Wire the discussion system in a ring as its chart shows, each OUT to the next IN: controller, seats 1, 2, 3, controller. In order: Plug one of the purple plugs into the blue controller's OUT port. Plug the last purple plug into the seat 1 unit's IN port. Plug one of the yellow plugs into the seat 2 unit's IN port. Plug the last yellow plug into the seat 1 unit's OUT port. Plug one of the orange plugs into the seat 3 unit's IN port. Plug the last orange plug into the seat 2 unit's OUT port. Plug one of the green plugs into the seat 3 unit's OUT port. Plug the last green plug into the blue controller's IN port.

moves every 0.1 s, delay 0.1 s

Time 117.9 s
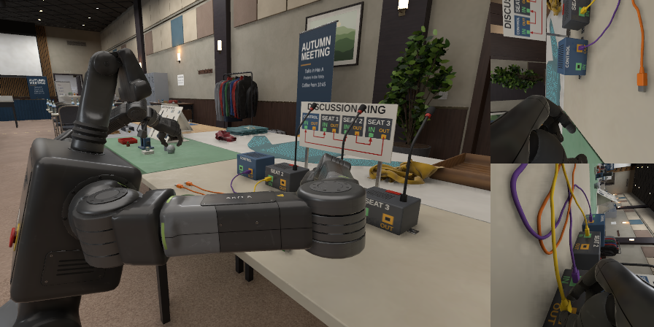C514 R560580459552569551436492576003t516532624i516556625m507545563r490543556l478542551e531544343 L424551535488574566402500482019t515477624i516429625m506457574r490460566l478461560e336547503

R501498499
hold
hold
Rt502530487i506472485
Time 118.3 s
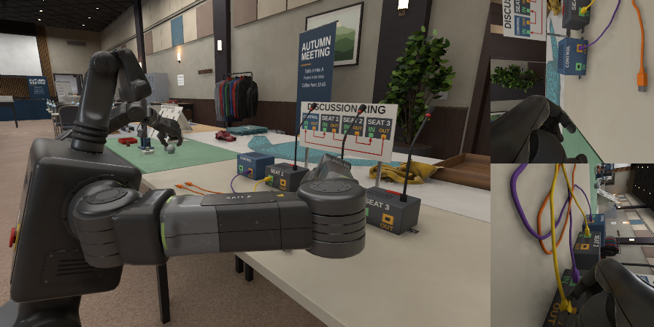C514 R560580459552569551436492576003t516532624i516556625m507545563r490543556l478542551e531544343 L424551535488574566402500482019t515477624i516429625m506457574r490460566l478461560e336547503

hold
hold
hold
R502499500t503534484i507467481
R504499502t503535483i507466480
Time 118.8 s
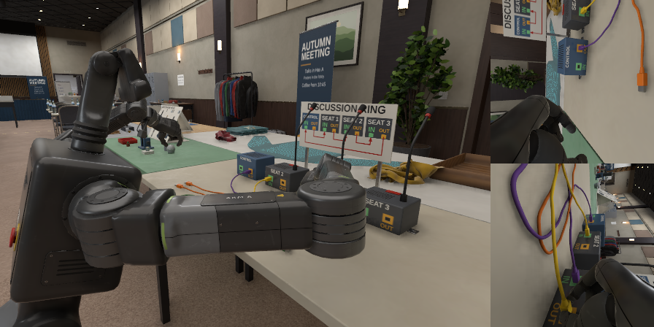C514 R560580459552569551436492576003t515532624i516556625m507545563r490543556l478542551e531544343 L424551535488574566402500482019t515477624i516429625m506457574r490460566l478461560e336547503

R506499503
R507498504
R509499504
R510499505500500499500
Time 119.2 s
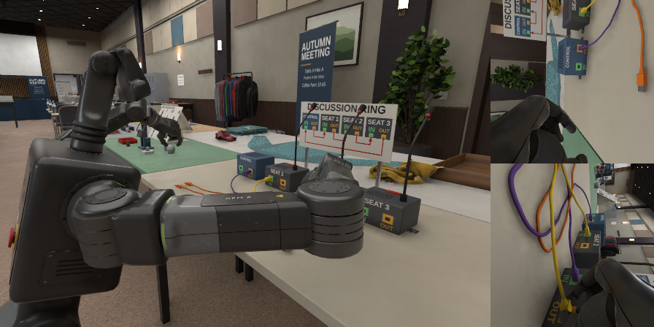C514 R561580460551569551436492576002t516533624i517556625m507545563r490543556l478542551e531544344 L424551535488574566402500482019t515477624i516429625m506457574r490460566l478461560e336547503

hold
hold
R504499501
R501499500
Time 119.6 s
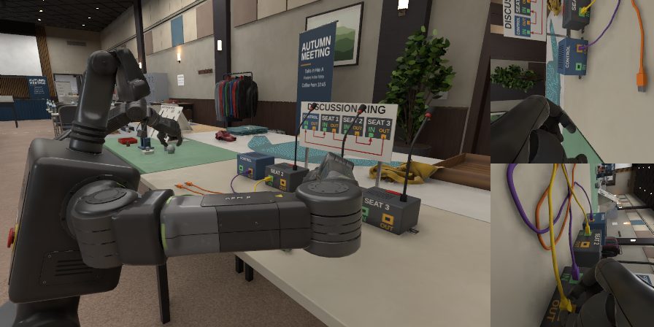C514 R562580460551569551436492576002t516533624i517556625m507545563r490543556l478542551e532545346 L424551535488574566402500482019t515477624i516429625m506457574r490460566l478461560e336547503

R501499499
R501499500
Rt504535483
hold
hold
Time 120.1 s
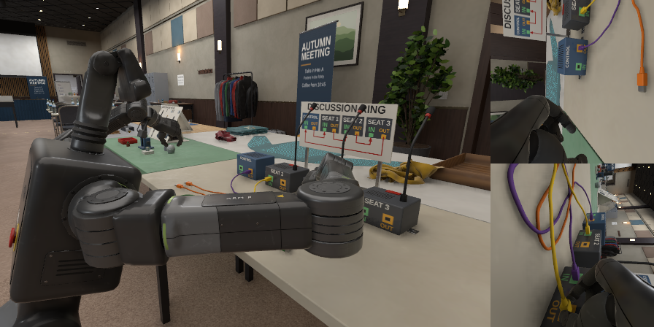C514 R562580460552569551436492576003t516533624i517556625m507545563r490543556l478542551e532544345 L424551535488574566402500482019t515477624i516429625m506457574r490460566l478461560e336547503

R500499499
R498499497
hold
Rt503527489i505473486
Rt501510497i501490496
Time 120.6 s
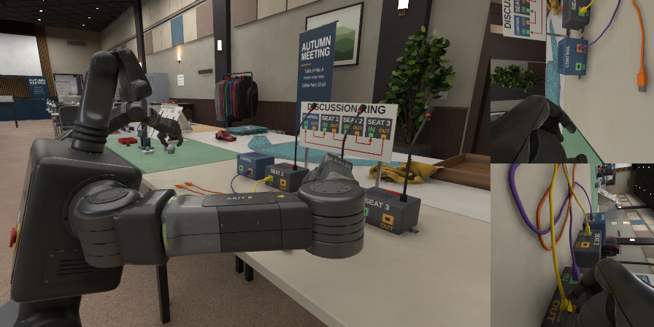C514 R562580460552569551436492576003t516533624i516556625m507545563r490543556l478542551e532544344 L424551535488575566402500482019t515477624i516429625m506457574r490460566l478461560e336547503

Rt500499500i500501500
Rt501499500
Rt501498500i501501500
Rt501498500i500501500
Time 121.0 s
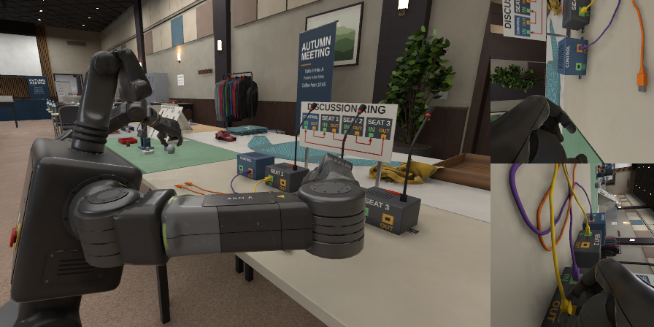C514 R562580460552569551436492576007t516530624i516559626m507545563r490543556l478542551e532544344 L424551535488574566402500482019t515477624i516429625m506457574r490460566l478461560e336547503

Rt500495500i499506500m500500502r500499501l500499501
Rt500491500i499513499m500501504r500499502l500500503
Rt499494500i499511499m500500505r500498506l501499504
R499499499i499507500m500498508r500499504l501498506
Rm499498507r500497505
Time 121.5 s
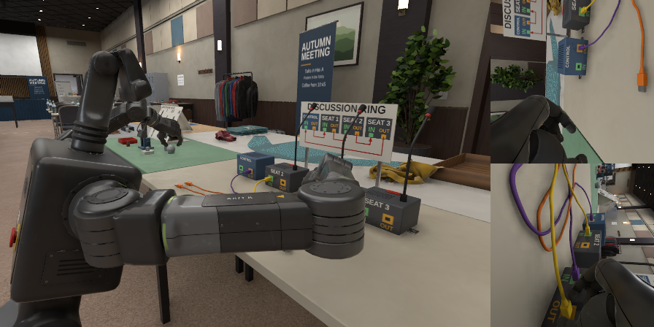C514 R561580460552569551436492576020t516523624i515570625m507545567r490541559l478541554e531544344 L424551535488574566402500482019t515477624i516429625m506457574r490460566l478461560e336547503

Rr500498503l500500502
R499497498i500499500r500499503l500500502
R496488496500501500500t500501500m500500501
R491477493499503500500m500500501r500500502l501499502e498481494
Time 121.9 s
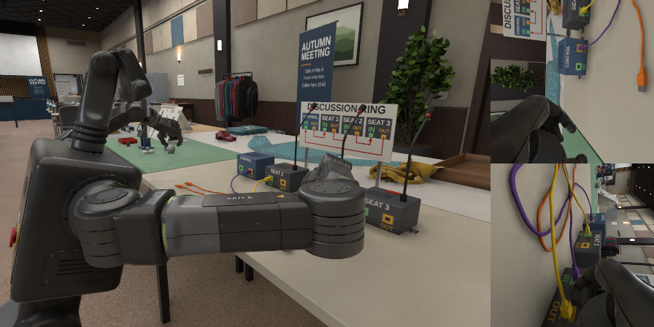C514 R561580460552569551436492576020t515523624i515571626m506543573r490539563l478540558e531544344 L424551535488574566402500482019t515477624i516429625m506457574r490460566l478461560e336547503

R483471486499508500500r500501502e494463485
R476472478499514501500e490453479
R477477464499518501500e487455468
R484481454499520502500e485468462
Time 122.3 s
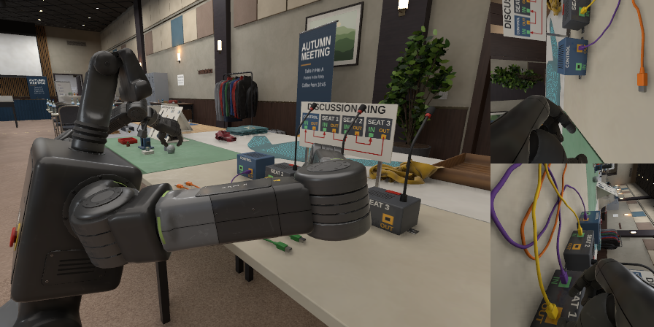C514 R555570454557569543446493584018t515523624i515571626m506543574r490540566l479539560e528528336 L424551535488574566402500482019t515477624i516429625m506457574r490460566l478461560e336546503

R494485446499520502500e485482457
R500486443499519502500
R503487441498519502500
R503486440498519502500
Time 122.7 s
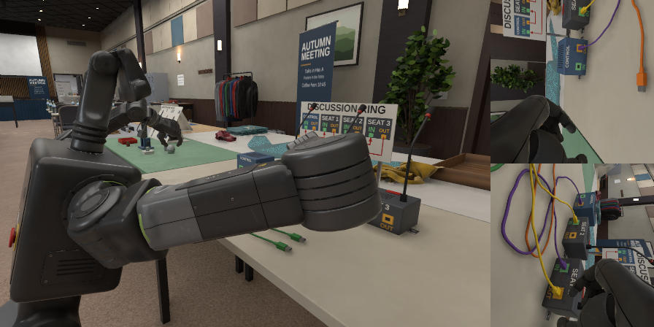C514 R553565433565571527468493594018t515524624i515571626m506543574r490540566l479539560e523525318 L424551535488575566402500482019t515477624i516429625m506457574r490460566l478461560e336547503

R503486440498519501500
R503486441498519501500
R504486441498519501500
R504486440498519502500
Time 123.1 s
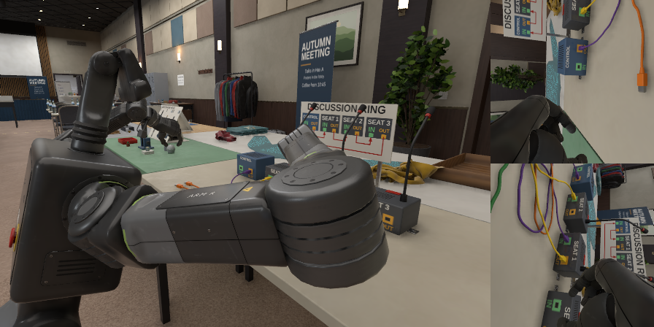C514 R554560411568572510491495599018t515524624i515571626m506543574r490540566l479539560e516530303 L424551535488574566402500482019t515477624i516429625m506457574r490460566l478461560e336547503

R504487440498519502500
R504487440498519502500
R504487441497519501500
R504486441497519501500
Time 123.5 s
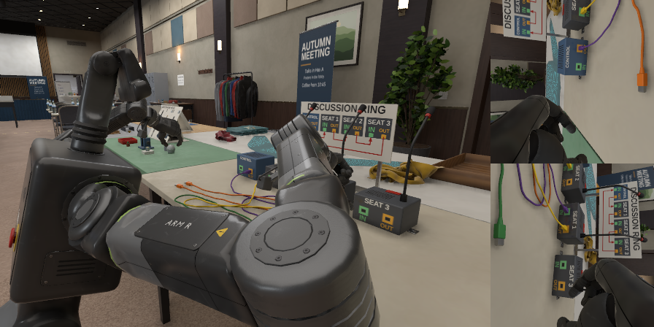C514 R556556391568574495512496599018t515524624i515571626m506543574r490540566l479539560e511536294 L424551535488574566402500482019t515477624i516429625m506457574r490460566l478461560e336547503

R503487444497518501500
R503488448498517502500
R502491459498513502500
R502493470499509501500
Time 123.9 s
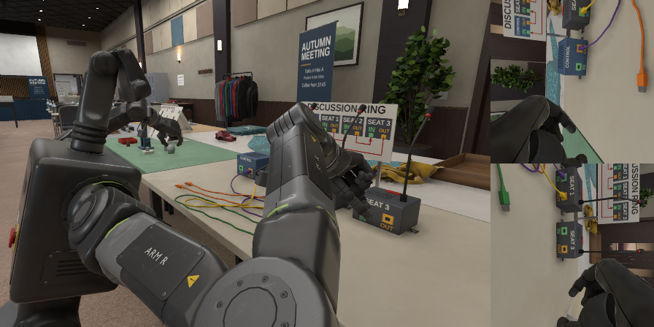C514 R557552370564574478535498594018t515524624i515571626m506543574r490540566l479539560e505543286 L424551535488574566402500482019t515477624i516429625m506457574r490460566l478461560e336547503

R501495484499505500500
R500497493
hold
hold
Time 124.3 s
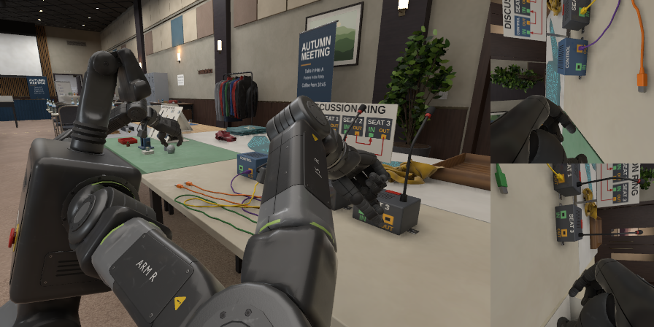C514 R558550361561574472543499590018t515524624i515571626m506543574r490540566l479539560e503546285 L424551535488574566402500482019t515477624i516429625m506457574r490460566l478461560e336547503

hold
R500499499
B499496500
B498485500
L500498498 B496469501
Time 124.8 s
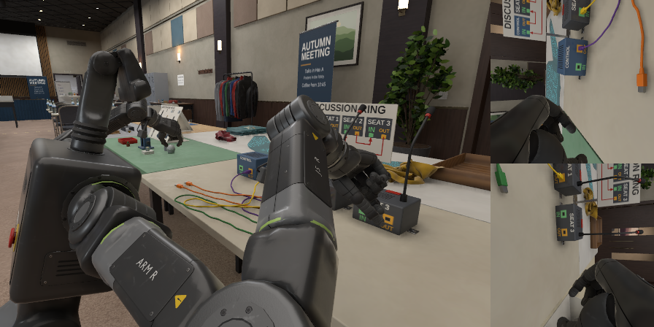C514 R558550361561574471543500590018t515524624i515571626m506543574r490540566l479539560e504546283 L424551534488575565402500482019t515477624i516429625m506457574r490460566l478461560e337547501

B494454501
B492446501
B491443500
B492448501
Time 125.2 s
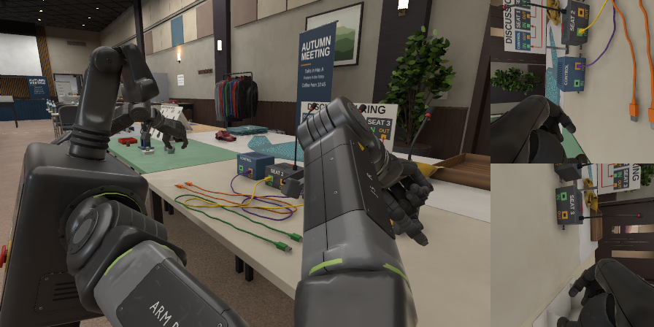C514 R569551341561574472543500590018t515524624i515571626m506543574r490540566l479539560e514546265 L435550514488574566402500482019t515477624i516429625m506457574r490460566l478461560e347546483

B494458501
B496472501
hold
hold
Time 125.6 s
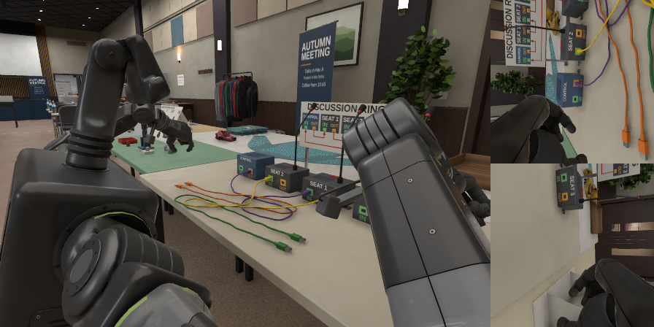C514 R576551330561574472542500591018t515524624i515571626m506543574r490540566l479539560e521546254 L441550503487574566402500481019t515477624i516429625m506457574r490460566l478461560e353547471

hold
hold
hold
hold
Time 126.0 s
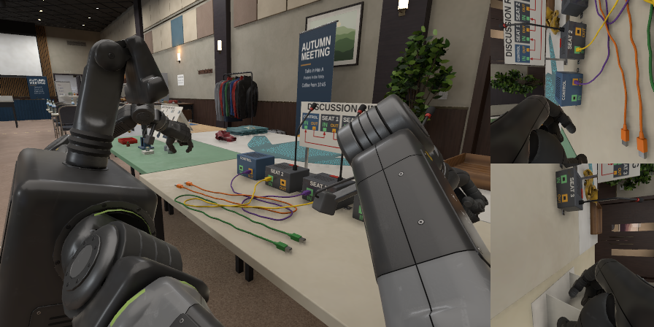C514 R575550331561574472542500591018t515524624i515571626m506543574r490540566l479539560e521546254 L440551504488574566402500481019t515477624i516429625m506457574r490460566l478461560e353547472

hold
hold
L499500501
L500505503501496500500
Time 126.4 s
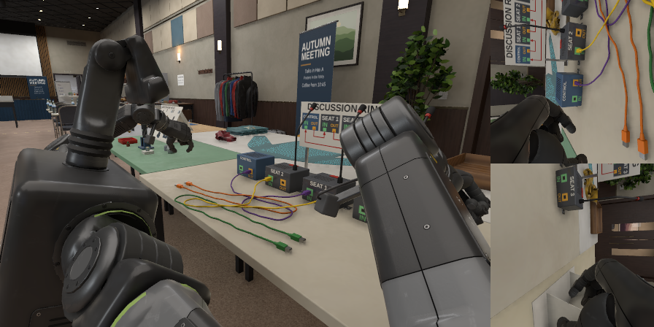C514 R575550331561574472542500591018t515524624i515571626m506543574r490540566l479539560e521546254 L440551504488574566402500481019t515477624i516429625m506457574r490460566l478461560e353547472

L502512506501492499500
L503520510502488499500
L504525514502485499500
L504528516503483499500
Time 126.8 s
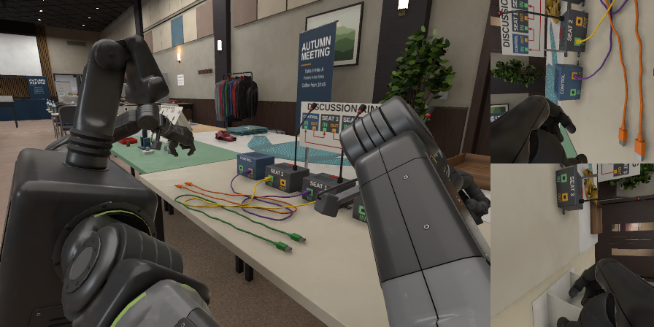C514 R575550331561574472542500591018t515524624i515571626m506543574r490540566l479539560e521546254 L441557508479573565405502468019t515477624i516429625m506457574r490460566l478461560e355547473

L505529516503482499500
L505530516503481499500
L505529516503482499500
L505527516503483499500
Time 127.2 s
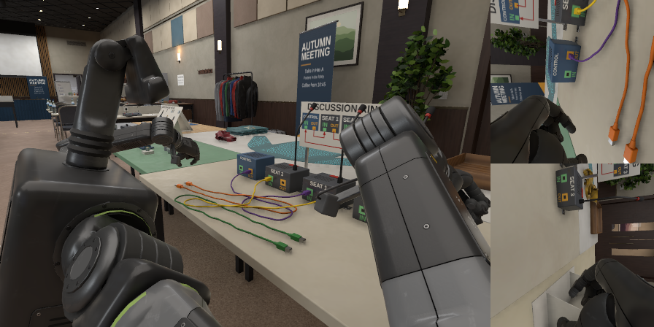C514 R575550331561574472542500591018t515524624i515571626m506543574r490540566l479539560e521546254 L443567513467572561414504449019t515477624i516429625m506457574r490460566l478461560e359546476

L504523514503485499500
L502518510502489499500
L501512506502492499500
L500506503
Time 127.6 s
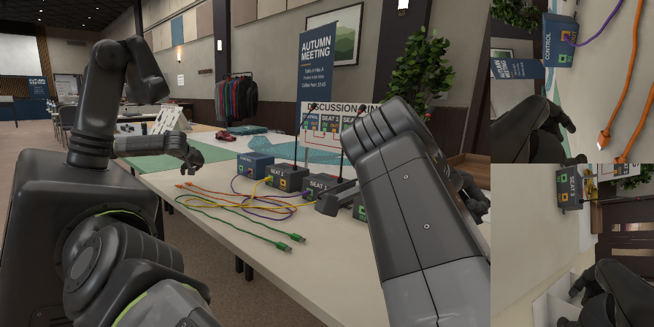C514 R575550331561574472542500591018t515524624i515571626m506543574r490540566l479539560e521546254 L444576518457571556425506435019t515477624i516429625m506457574r490460566l478461560e367547480

L500502501
hold
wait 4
L499499501
hold
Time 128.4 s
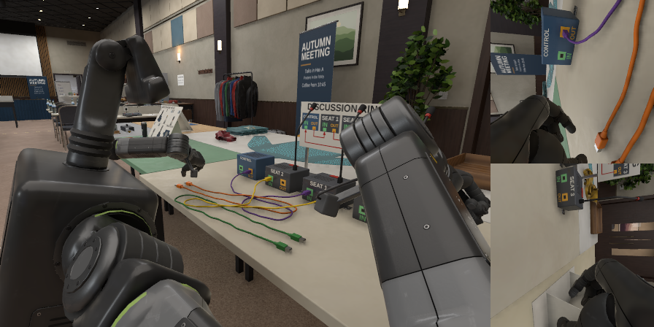C514 R575550331561574472542500591018t515524624i515571626m506543574r490540566l479539560e521546254 L444577519456570556426507433019t515477624i516429625m506457574r490460566l478461560e368547480

hold
hold
L499509499500499500500t500498500i499501500
L499518499500498500500t500496500i499504500
L499523499
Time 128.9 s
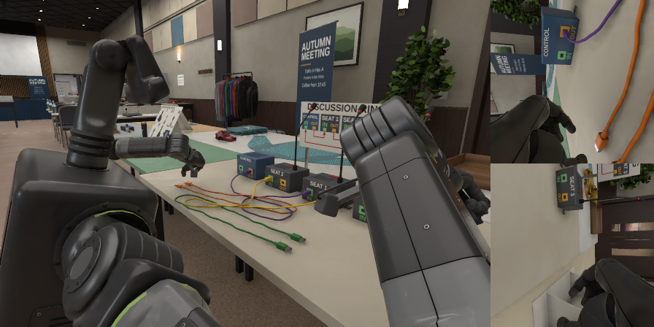C514 R575550331561574472542500591018t515524624i515571626m506543574r490540566l479539560e521546254 L444579519456570555427507432018t515476624i515429625m506457574r490460566l478461560e369548481

L500519499t500496500i500504500
L500515499t500501500i500501500
L500513499t500495499i501506499m500500499r500500499l501500499e502499501
L499508499t500499500i500502500m500499500r500500501l501500500
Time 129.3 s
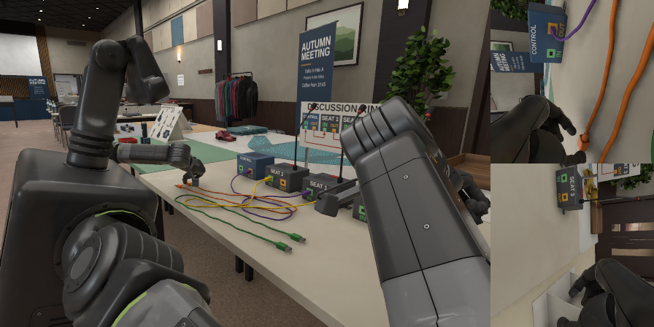C514 R575550331561574472542500591018t515524624i515571626m506543574r490540566l479539560e521546254 L444587519455570555427507432014t515473624i515433625m506457574r490460566l478461560e369549481

Lt500496499i500504499m500500499r499500500
L499500500t502490498i501510498m500500498r500500498l500499498
Lt503489497i502511497m500500497r500500497l500500497
L499500500t503485496i502514496m500500497r500500497
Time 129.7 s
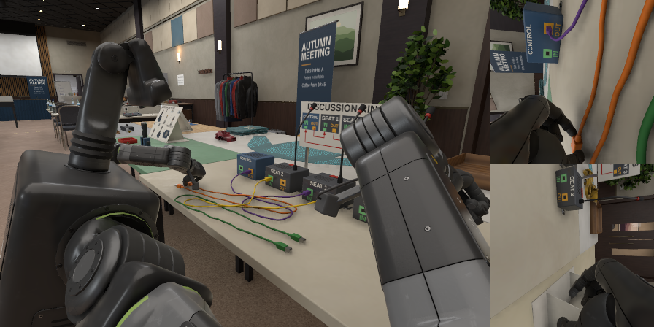C514 R575550331561574472542500591018t515524624i515571626m506543574r490540566l479539560e521547254 L444588519455570555427507432004t514467623i516440624m506457573r490460565l479461558e369549481

L499498500t502491498i501508498m500500497r500500497l501500498
L500491500t502493498i501506498m500500497r500500497l501499498
L499482500t502495499i501504499m500500497l501499498
L499474499t501496499m500500497r500500497l500500498
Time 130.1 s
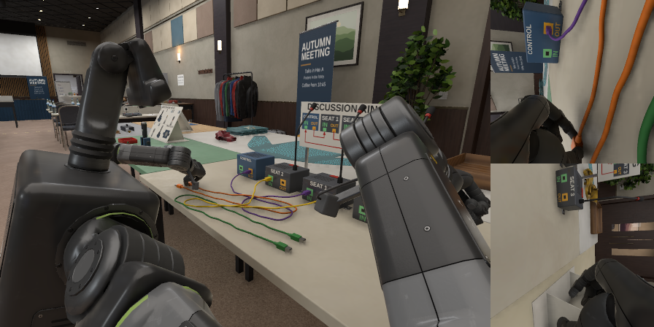C514 R575550331561574472542500591018t515524624i515571626m506543574r490540566l479539560e521547254 L444588519455570555427507432003t514466623i516441624m506456569r490460562l479460556e369548481

L499472499t501495499i500505499m500500497l500500498
L500480499m500500497r500499497l500500498
Lt501494499m500500497l500499498
L499498500t501493499i501506498r500499498l500499498
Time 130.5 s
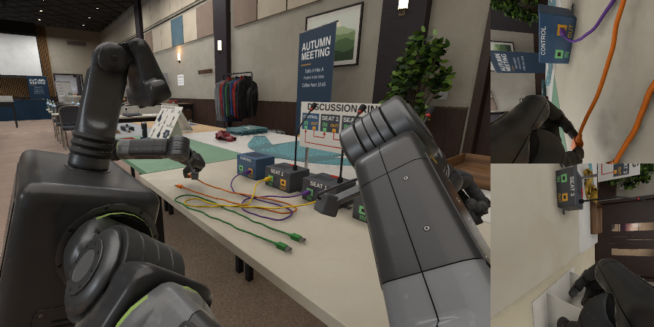C514 R575550331561574472542500591018t515524624i515571626m506543574r490540566l479539560e521547254 L444579519455571555427507432004t515467623i516440625m506456566r490460559l479460553e369547481

L499499500
Li501507498m500499499r500499499l500499499
hold
hold
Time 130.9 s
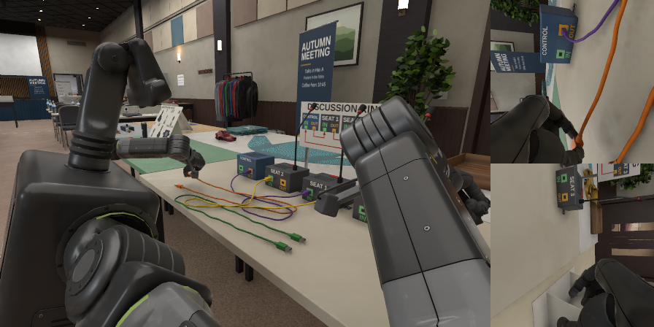C514 R575550331561574472542500591018t515524624i515571626m506543574r490540566l479539560e521547254 L444578519455570555427507432004t515466624i516440625m506456563r490459557l478459551e369547481

L503498496500504500500t500492498r499499499
L508496493500509501500t501488496i502511496
L513494489500515501500i502512496
L516493487500519500500t501488496i502513496r500499500
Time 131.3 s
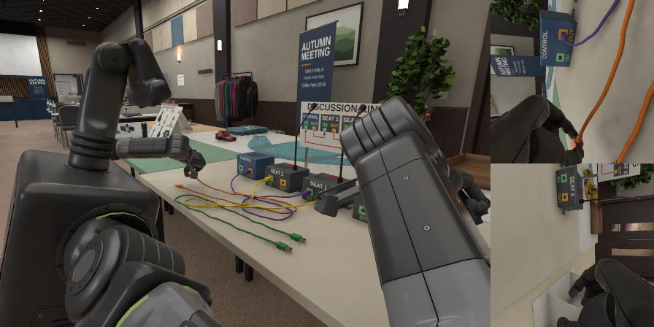C514 R575550331561574472542500591018t515524624i515571626m506543574r490540566l479539560e521547254 L446578518459570558423506437003t514466624i516441625m507455563r490458556l478458551e368547480

L517493486499521500500
L518493485499521500500t501486496i502514495
L518493485499521501500t502488496i502513495
L518493486500521500500t502486496i502514495
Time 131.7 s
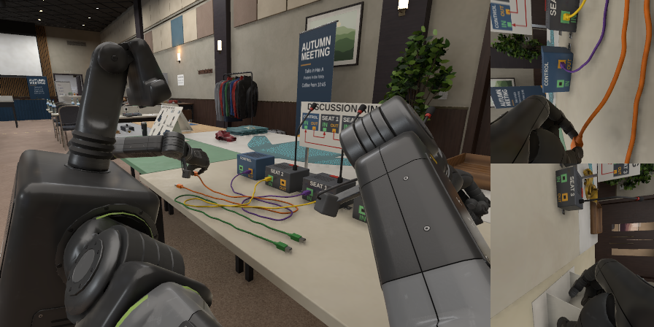C514 R575550331561574472542500591018t515524624i515571626m506543574r490540566l479539560e521547254 L452576513473570566410506456003t513466624i516441625m507455563r490457556l478458551e366547479

L518492486500522500500t502488496i502512496
L518493486499521500500t503484495i503515495
L518492486499521500500t503481493i503518493
L518493487499521500500t504478492i504521491
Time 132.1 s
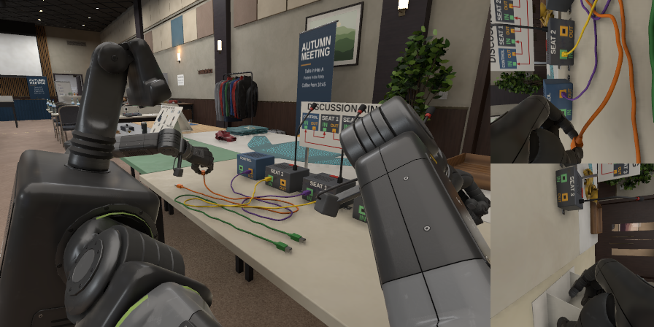C514 R575550331561574472542500591018t515524624i515571626m506543574r490540566l479539560e521547254 L461573507493571571401505486003t513466624i516441625m507455563r490457556l478458551e363547478

L518493487500522501500t504476490i504523489e497495499
L518493487500522501500t505473488i503526487
L517492487499521500500t508474488i498526486
L517494487499521500500t511476490i503524489
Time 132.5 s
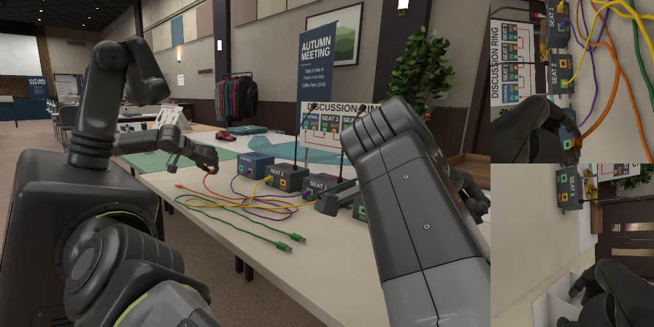C514 R575550331561574472542500591018t515524624i515571626m506543574r490540566l479539560e521546254 L468571503510570570401503510000t509464623i518442625m507455563r490457556l478458551e363546478

L520493485499521500500t511472487i505526487
L524493482500521501500
L529494476499521501500t508471487
L535495470499520500500t507474489i505523489
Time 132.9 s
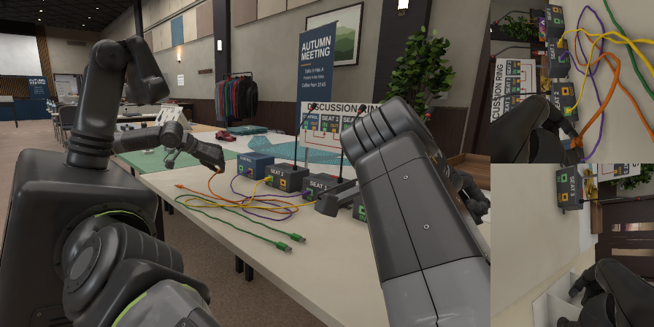C514 R575550331561574472542500591018t515524624i515571626m506543574r490540566l479539560e521546254 L478568497529571564408502540002t513465623i516442625m507455563r490457556l478458551e367545480

L540497464499517500500t507473488i505524488
L542499460500514500500t506474489i504523489m500500499
L542500459500511500500t505482494i503515494r500499499
L542501458500508500500t504487496i501510496e547490508
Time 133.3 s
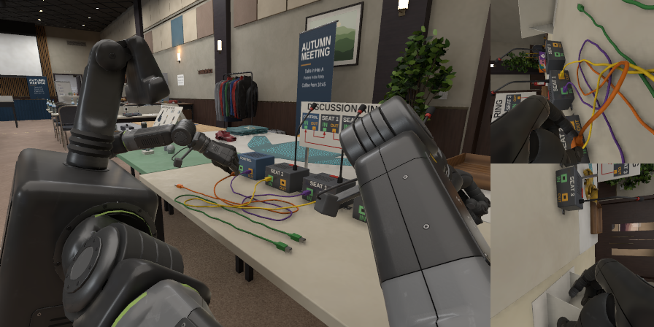C514 R575550331561574472542500591018t515524624i515571626m506543574r490540566l479539560e521546254 L494568483542572555419502558002t514465624i517442625m507455563r490457556l478458551e381543484

L541501458500506500500i500511496e548490506
L541502457500506500500e552491503
L541503458500505500500e552495501
L542502459500505499500e554495497
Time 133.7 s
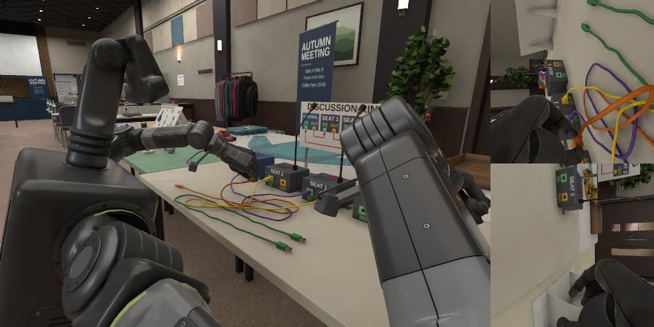C514 R575551331561574472542500591018t515524624i515571626m506543574r490540566l479539560e521546254 L510569467546573551424502565003t515466624i516441625m507455562r490456556l478458551e400539486

L541501458500505499500e553496494
L541502458500506499500t504484495i502514495e553497491
L540502458500506500500t503485495i501513495e552498488
L541503458500506500500t503487496i501512496e553498484
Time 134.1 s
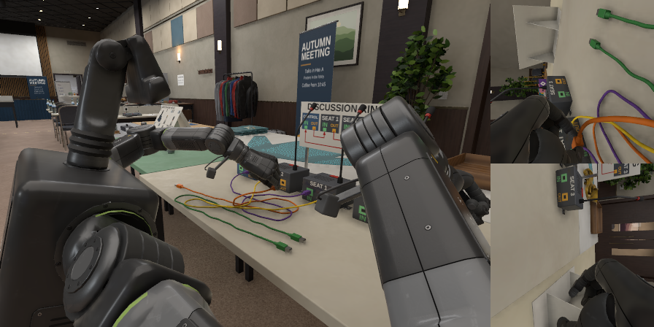C514 R575550331561574472542500591018t515524624i515571626m506543574r490540566l479539560e521546254 L526570451549572548429502570003t515466624i516441625m507455562r490456556l478458551e420538483

L541502459500505499500t503484495i502515495e551499481
L540501459500505499500t503481493i503518493m500500501
L540502458500505499500t504478491i504521491
L541501460500505500500t504476490i505523490
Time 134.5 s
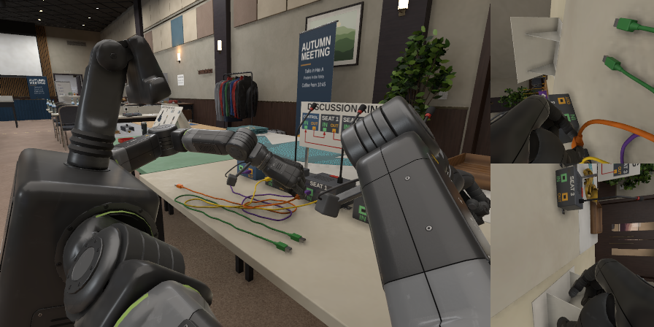C514 R575551331561574472542500591018t515524624i515571626m506543574r490540566l479539560e521546254 L542572435552573544434502575003t515465624i516441625m507455562r490456556l478458551e439537475

L544504466500505500500t504473488i505526487
L545506474500505499500t504472488i505527487e540504469
L543509488500504499500
L539510501i505527487
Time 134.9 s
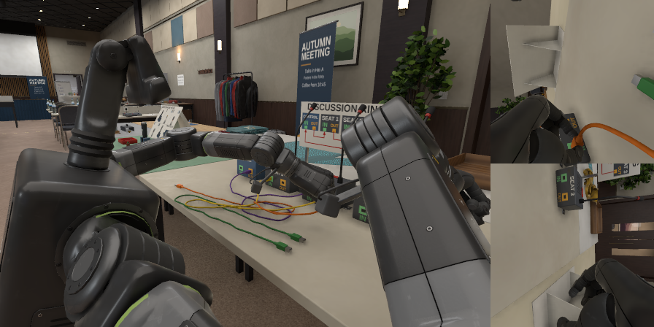C514 R575551331561574472542500591018t515524624i515571626m506543574r490540566l479539560e521546254 L559574423555573541438502579002t514465624i517441625m507455563r490456556l478458551e455539464

L535512513
L532512519
L526509519
L519507516
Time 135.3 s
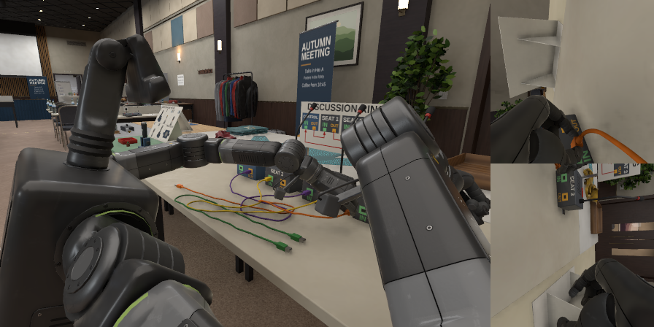C514 R575551331561574472542500591018t515524624i515571626m506543574r490540566l479539560e521546254 L573579427555573540439502579002t513465624i516442625m507455563r490456556l478458551e462544457

L510503509
Lt506475489i504524489
L499498501t506478491i503521491m500500499
Lt506486495i502513495m500499499l500500499
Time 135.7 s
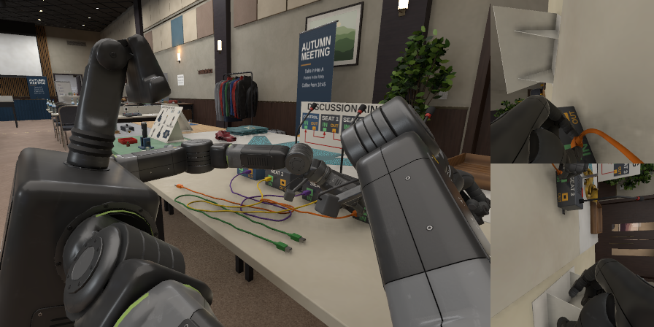C514 R575551331561574472542500591018t515524624i515571626m506543574r490540566l479539560e521546254 L577580430555573540439502580002t513465624i516441625m507455563r490456556l478458551e463545455

Lt505488496i502511496
hold
hold
hold
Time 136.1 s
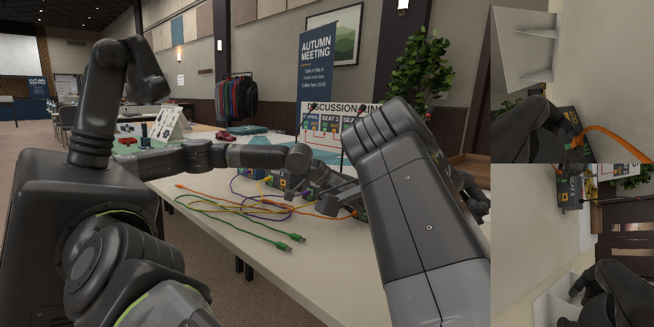C514 R575550331561574472542500591018t515524624i515571626m506543574r490540566l479539560e521546254 L577580431556573541439502580003t515465624i517441625m507454562r490456555l478458550e463545455

hold
hold
hold
Lt501488496l500500501
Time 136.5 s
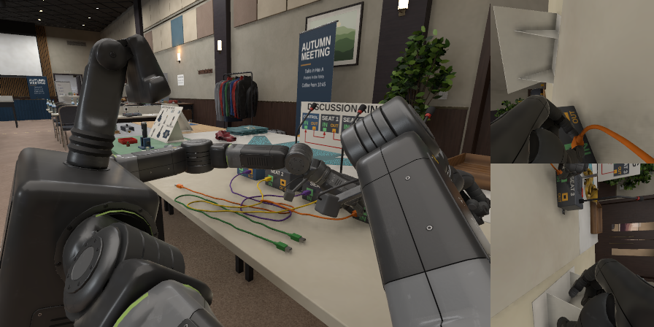C514 R575551331561574472542500591018t515524624i515571626m506543574r490540566l479539560e521546254 L577580431556573541439502580003t516465624i517441625m507454562r490456555l478458550e463545455

hold
hold
hold
hold
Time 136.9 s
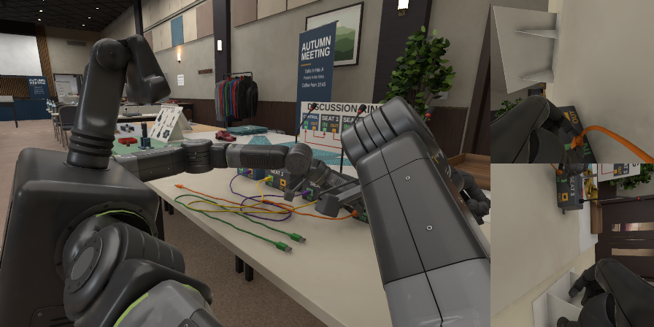C514 R575551331561574472542500591018t515524624i515571626m506543574r490540566l479539560e521546254 L577580431556573541439502580003t515465624i517441625m507454562r490456555l478458551e463545455

hold
hold
hold
hold
